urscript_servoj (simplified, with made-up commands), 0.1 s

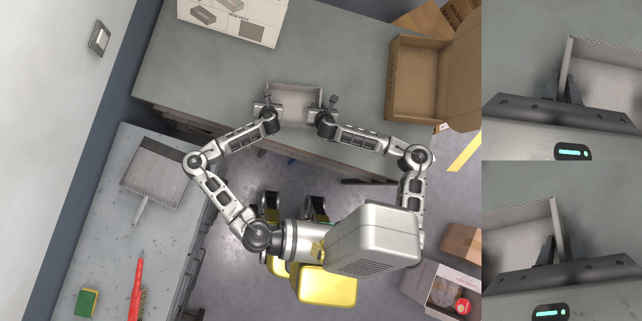R joints 84 11 -100 88 -133 73 86, 541 17 30, 59 2 -80, 3 -100 0, 28. L joints 71 51 -85 107 -140 70 64, 539 225 29, 61 8 -79, 2 -100 -8, 16. Torso joints 396. Base. Camera 197 297 1256, 7 0 -100, 11 -99 1
right: servoj([1.4596, 0.1856, -1.7407, 1.5316, -2.3193, 1.2794, 1.5001])
right: rq_move(189)
left: servoj([1.2346, 0.8832, -1.4769, 1.8718, -2.4406, 1.2211, 1.1230])
left: rq_move(219)
set_torso([0.396])
set_base([0.000, 0.000, 0.0000])

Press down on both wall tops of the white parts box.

right: servoj([1.4566, 0.1775, -1.7434, 1.5164, -2.3225, 1.2725, 1.4965])
left: servoj([1.1636, 0.8702, -1.5110, 1.8380, -2.5810, 1.1441, 1.1909])
left: rq_move(225)
set_torso([0.394])
set_base([0.000, 0.000, -0.0003])
